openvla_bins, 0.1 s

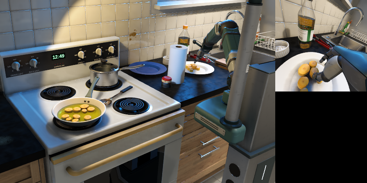R 424 -223 2089, -40 74 55, 47 -35 81, 26, tips 15 18 124, 16 75 125, 6 44 75. Base. Camera 725, 4 -91 -42

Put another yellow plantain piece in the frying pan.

128 135 131 128 128 128 68 128 128 128 128 128 128 128 128 128 128 128 128
